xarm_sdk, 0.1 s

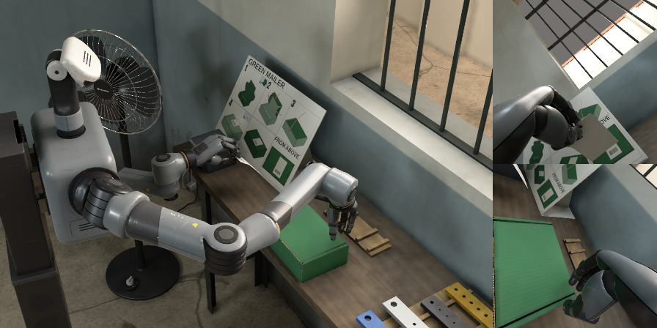R 663 -241 131, -11 -13 -99, 65 74 -17, 25, tips 17 26 123, 25 67 125, 6 67 125, -14 68 121. L 508 125 166, 79 14 -59, -58 -11 -81, 0, tips 16 -41 123, 24 -54 124, 6 -53 124, -13 -50 120. Base. Camera -28 -1464 1414, 27 75 -61, 94 -35 -1
right.set_servo_cartesian([662.9, -241.3, 131.1, -170.2, 0.1, 138.9])
right.set_gripper_position(220)
right.move_thumb(17.0, 26.0, 123.4)
right.move_index(25.4, 67.3, 124.6)
right.move_middle(5.6, 67.2, 124.5)
right.move_ring(-14.4, 67.8, 121.0)
left.set_servo_cartesian([508.2, 125.3, 165.8, -126.3, -0.1, -79.7])
left.set_gripper_position(0)
left.move_thumb(16.4, -40.8, 122.9)
left.move_index(24.1, -54.0, 124.3)
left.move_middle(5.6, -53.2, 124.2)
left.move_ring(-12.9, -50.3, 120.4)
base.move(0.0, 0.0, 0.0)

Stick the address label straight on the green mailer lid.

right.set_servo_cartesian([662.8, -241.2, 131.0, -170.2, 0.0, 138.9])
right.set_gripper_position(221)
right.move_thumb(17.1, 25.8, 123.5)
right.move_index(25.5, 67.4, 124.6)
right.move_middle(5.6, 67.4, 124.5)
right.move_ring(-14.5, 67.7, 121.0)
left.set_servo_cartesian([525.8, 77.2, 165.6, -126.8, 0.1, -80.1])
left.move_thumb(17.5, -48.6, 120.4)
left.move_index(24.1, -49.0, 122.3)
left.move_middle(5.6, -48.3, 122.2)
left.move_ring(-13.1, -50.1, 120.3)
